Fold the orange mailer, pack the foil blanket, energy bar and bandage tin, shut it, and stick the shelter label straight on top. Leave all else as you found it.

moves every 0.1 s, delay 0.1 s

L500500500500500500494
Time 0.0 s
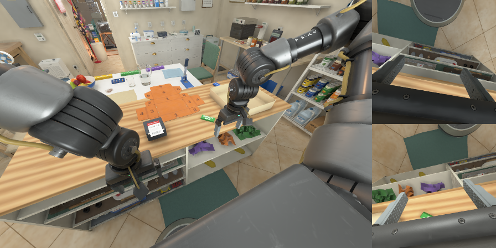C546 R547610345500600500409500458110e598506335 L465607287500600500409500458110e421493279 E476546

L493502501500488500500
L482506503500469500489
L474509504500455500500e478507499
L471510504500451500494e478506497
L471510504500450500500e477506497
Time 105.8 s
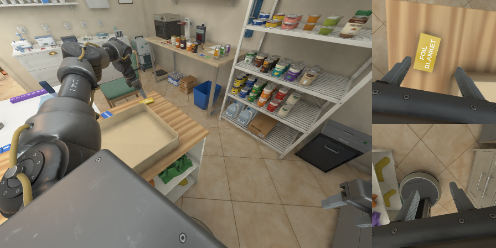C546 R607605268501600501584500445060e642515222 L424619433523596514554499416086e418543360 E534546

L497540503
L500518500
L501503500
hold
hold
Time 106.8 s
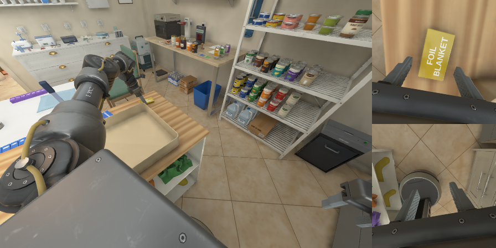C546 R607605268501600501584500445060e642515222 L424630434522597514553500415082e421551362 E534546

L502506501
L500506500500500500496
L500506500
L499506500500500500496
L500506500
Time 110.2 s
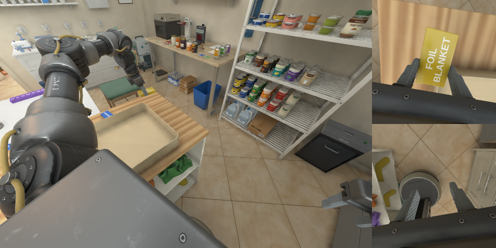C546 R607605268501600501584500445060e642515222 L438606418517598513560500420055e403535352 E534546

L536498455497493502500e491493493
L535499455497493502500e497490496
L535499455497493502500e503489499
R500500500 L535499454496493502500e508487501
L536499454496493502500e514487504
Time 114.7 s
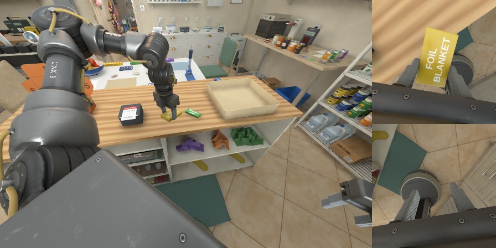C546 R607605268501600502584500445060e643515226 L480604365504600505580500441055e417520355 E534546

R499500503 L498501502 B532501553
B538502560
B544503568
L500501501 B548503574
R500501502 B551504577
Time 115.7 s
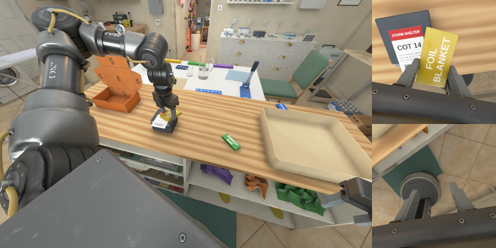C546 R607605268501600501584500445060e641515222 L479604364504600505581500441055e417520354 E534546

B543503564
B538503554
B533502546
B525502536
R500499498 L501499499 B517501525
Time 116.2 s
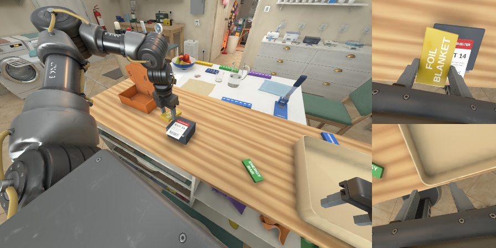C546 R607605268501600501584500445060e641515222 L479604364504600505580500441055e417520353 E534546

B510501514
R500499496 L501498498
hold
hold
hold
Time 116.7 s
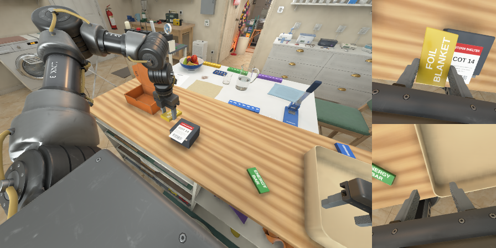C546 R607605268501600501584500445060e642515222 L480604364504600505580500441055e418520354 E534546

hold
hold
hold
hold
L489501520502499499500 B500500500
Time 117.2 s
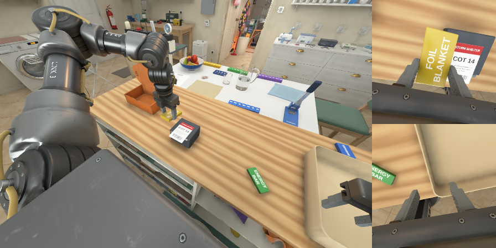C546 R607605268501600501584500445060e642515222 L480604364504600505580500441055e418520354 E534546

L478504541503499498500
L470506553504498497500
L469506553504498497500
L470504552505498498500e484510496
L471503552505498498500e489507497
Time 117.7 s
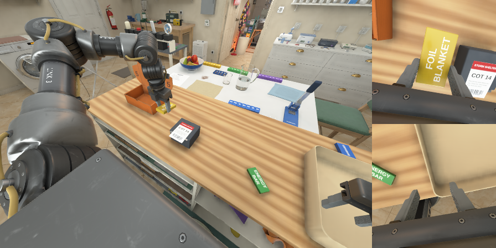C546 R607605268501600501584500445060e642515222 L468606385508599510582499443055e409526352 E534546

L472503552505498498500e493508499
L471505553505498497500e496507500
L471505554505498497500e500507502
L470504554505498497500e503512505
L471504553505498498500e508515508
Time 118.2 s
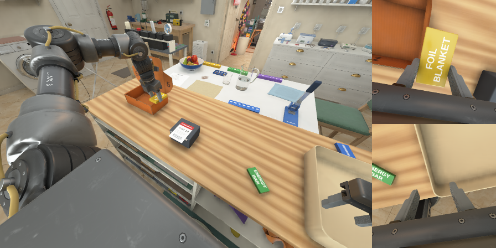C546 R607605268501600501584500445060e642515222 L452609414512598518584499446055e407530353 E534546

L473504550505499498500e513514510
L483502533e510510507
hold
hold
hold
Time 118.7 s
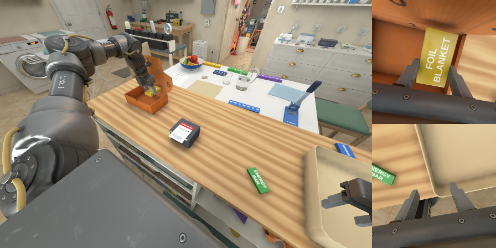C546 R607605268501600501584500445060e642515222 L444610427514597522584500446055e411535355 E534546

hold
hold
hold
L501500501
hold
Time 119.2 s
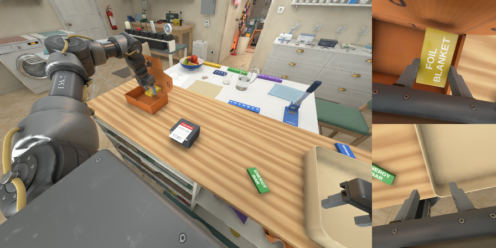C546 R607605268501600501584500445060e642515222 L444610427514597522584500446055e411535356 E534546

L501500500
hold
hold
hold
L501515500500498500500
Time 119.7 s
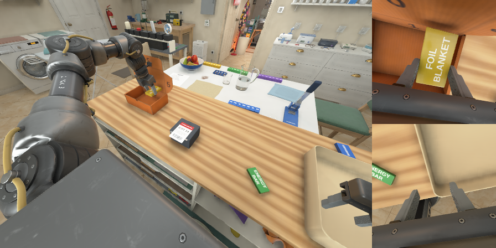C546 R607605268501600501584500445060e642515222 L444610427514597522584500446055e411535356 E534546

L501531500
L500541499500498500500
L499541500
L499536500
L500529499
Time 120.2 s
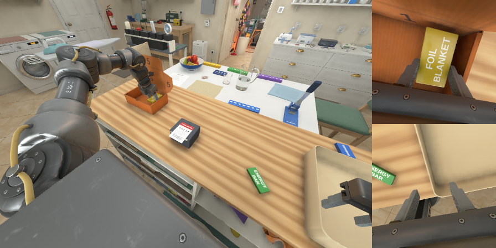C546 R607605268501600501584500445060e642515222 L445628427513597522586500449055e412544357 E534546

L501520499
L500514499
L500508500
L500505500500500500510
L500502500500500500509
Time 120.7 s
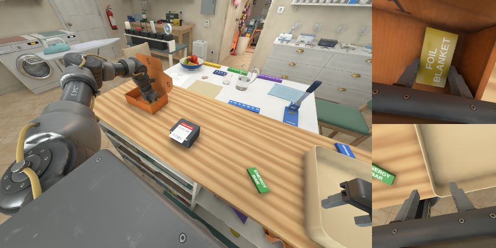C546 R607605268501600501584500445060e642515222 L445635427513597522586500449055e412547358 E534546

hold
hold
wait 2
L500499500
hold
L500499500
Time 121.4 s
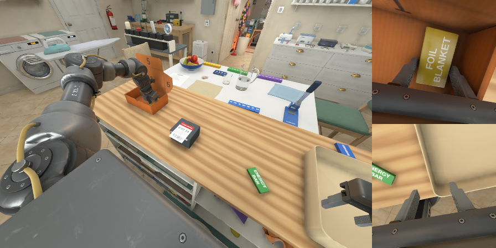C546 R607605268501600501584500445060e642515222 L445635427513597522586500449064e412547358 E534546

hold
hold
R481504519505485499504 L500473500
R461508538510469498507 L500448499
R448510549512461498500e480503555 L504436494500499500500
R447511549512461498503e479506553 L507443484498498501503e494469492
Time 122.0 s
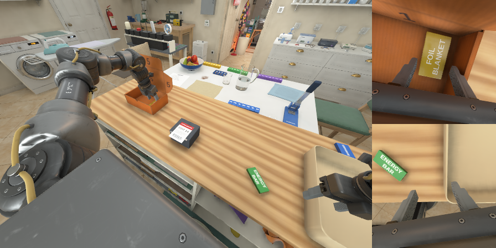C546 R592608282500599514598502483070e638516236 L445616426513597523586500449064e410540356 E534546

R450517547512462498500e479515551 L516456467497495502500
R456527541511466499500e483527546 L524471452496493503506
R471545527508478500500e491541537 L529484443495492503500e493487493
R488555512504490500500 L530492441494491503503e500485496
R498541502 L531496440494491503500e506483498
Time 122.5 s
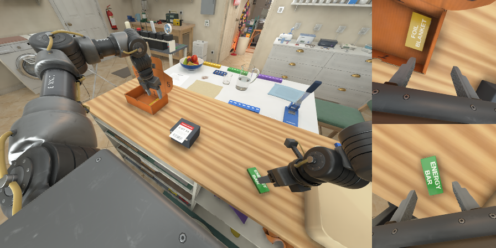C546 R577624296494597525598500522070e631530257 L456605404507598518591501459073e407530352 E534546

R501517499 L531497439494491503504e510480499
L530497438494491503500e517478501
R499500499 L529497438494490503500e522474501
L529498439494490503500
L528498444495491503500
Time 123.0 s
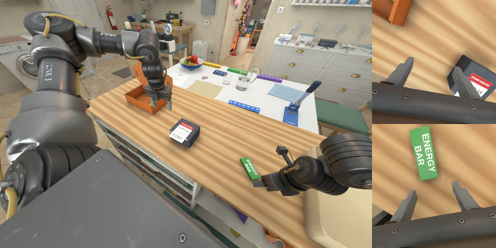C546 R577629296494597525597500522070e631534258 L473604372499600509597503476077e415520353 E534546

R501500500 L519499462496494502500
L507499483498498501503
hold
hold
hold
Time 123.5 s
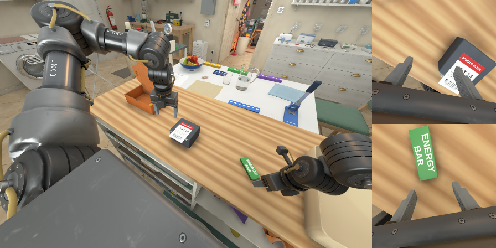C546 R577629296494597525597500522070e631534257 L476603365497600507598504479080e420517354 E534546

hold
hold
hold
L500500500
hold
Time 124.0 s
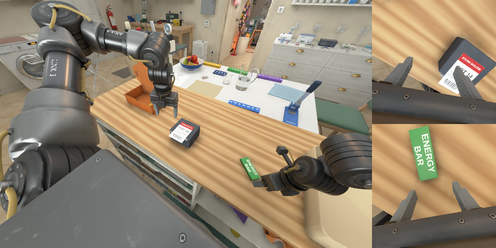C546 R577629296494597525597500522070e631534258 L476603365497600507598504479080e420518354 E534546

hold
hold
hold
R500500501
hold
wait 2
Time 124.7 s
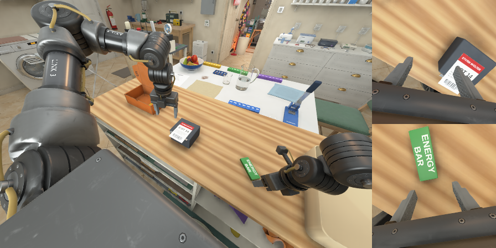C546 R577629297494597525597500522070e631534258 L476603365497600507598504479080e420518354 E534546

R492500523500502500500
R485500543500503500500
R486500538
hold
R500499502
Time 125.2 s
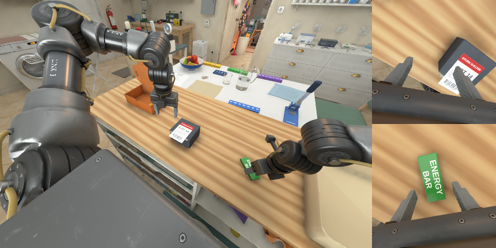C546 R573629308495597525598500520070e625535264 L476604365498600507598504479080e421517353 E534546

hold
hold
hold
hold
R499500501
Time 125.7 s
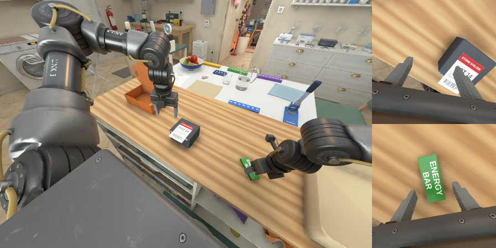C546 R573629309495597525598500520070e624535265 L476604365497600507598504479080e420517354 E534546

hold
hold
hold
hold
R500501500500500500496
